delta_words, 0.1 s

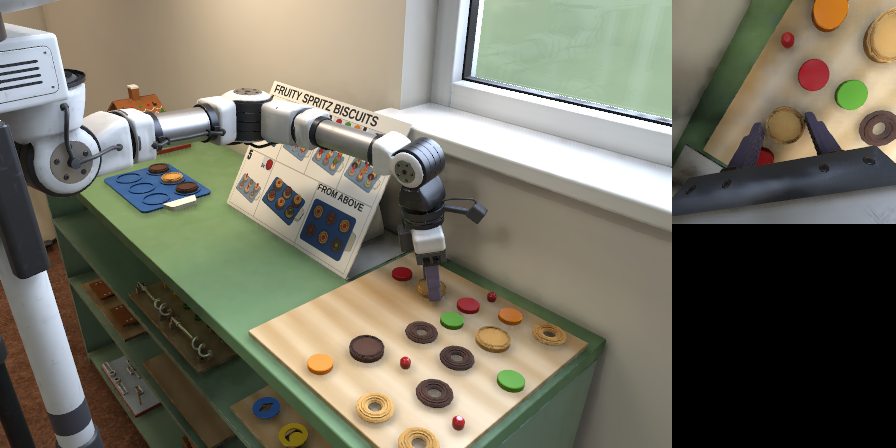R 167 532 803, 18 98 0, -2 1 -100, 58. Camera 560, 0 46 89, 100 0 0

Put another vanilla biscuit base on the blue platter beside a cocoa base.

R close 1
